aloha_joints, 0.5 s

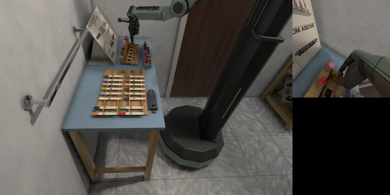R joints 21 30 49 -36 -65 75, 643 -319 835, 0 0 -100, 12 -99 0, 5, tips 19 38 149, 21 72 150, 8 53 87, -13 49 77. Torso joints 785. Base. Camera 328 937 1415, 9 -71 -69, -98 -18 6
[0.359, 0.527, 0.850, -0.633, -1.130, 1.302, 0.05, 0.019, 0.038, 0.149, 0.021, 0.072, 0.150, 0.008, 0.053, 0.087, -0.013, 0.049, 0.077, 0.785, 0.000, 0.000, 0.000]

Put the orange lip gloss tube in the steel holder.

[0.338, 0.334, 1.267, -0.565, -1.355, 1.146, 0.00, 0.020, 0.052, 0.145, 0.023, 0.058, 0.146, 0.008, 0.052, 0.080, -0.013, 0.050, 0.071, 0.785, 0.000, 0.000, 0.000]
